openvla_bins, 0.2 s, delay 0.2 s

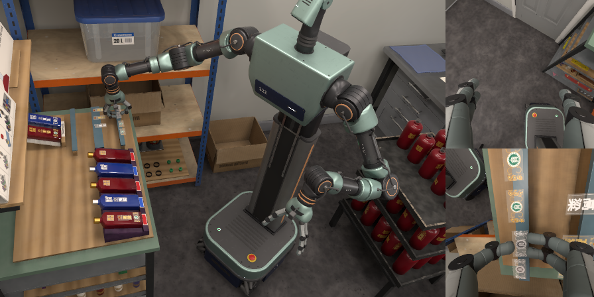R -487 -155 1876, -2 67 74, -96 20 -21, 16, tips 0 -16 128, 12 18 131, -12 17 130. L 202 291 1332, -41 83 39, -73 -55 41, 126, tips 0 75 145, 12 -74 147, -12 -74 147. Base. Camera 1331, 13 -69 -71

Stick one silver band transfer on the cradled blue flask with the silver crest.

126 129 128 129 131 126 33 128 128 128 128 128 128 128 128 128 128 128 128 128 128 128 255 128 128 128 128 128 128 128 128 128 128 128 128
